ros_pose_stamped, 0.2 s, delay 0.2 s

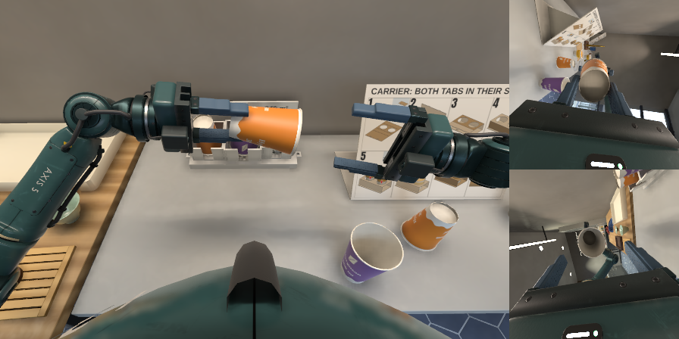R 403 -157 291, 26 96 -2, 3 -2 -100, 107. L 420 26 311, 12 -98 -16, -16 -17 97, 51. Base. Head 0 49. Camera 107 0 553, 66 0 -75, 0 -100 0
right_pose: {position: {x: 0.4035, y: -0.1572, z: 0.2907}, orientation: {x: -0.708, y: 0.082, z: -0.106, w: 0.694}}
right_gripper: {position: 0.1067}
left_pose: {position: {x: 0.4203, y: 0.0263, z: 0.3110}, orientation: {x: 0.760, y: -0.024, z: 0.100, w: 0.642}}
left_gripper: {position: 0.0512}
base: {forward: 0.0000, left: 0.0000, turn_left: 0.000}
head: {pan: -0.001, tilt: 0.849}

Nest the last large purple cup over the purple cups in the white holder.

right_pose: {position: {x: 0.3836, y: -0.1712, z: 0.2754}, orientation: {x: -0.756, y: -0.045, z: -0.115, w: 0.643}}
left_pose: {position: {x: 0.4480, y: 0.0593, z: 0.3339}, orientation: {x: 0.817, y: -0.134, z: 0.124, w: 0.546}}
left_gripper: {position: 0.0504}
base: {forward: 0.0000, left: -0.0002, turn_left: 0.000}
head: {pan: -0.002, tilt: 0.848}
